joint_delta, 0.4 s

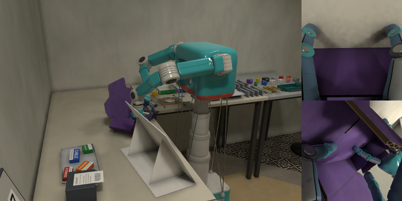R joints 52 52 -89 118 -5 -30 73, 404 -74 868, 49 67 -55, 33 44 84, 66, tips 0 -39 123, 94 0 109, 0 40 123, -94 0 110. L joints 88 23 -109 78 97 -52 -17, 467 74 831, 2 -2 -100, -5 100 -2, 126, tips 0 72 123, 73 0 123, 0 -72 123, -73 0 124. Torso joints 496. Base. Camera 837 1508 1538, -28 -90 -34, -95 31 -1

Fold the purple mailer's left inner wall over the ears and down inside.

R486473516504490426523499t500500500i498500503m500500500r501500500 L489495498488498507493490t500493503i490500503m500506502r503500501 T499 B500500500
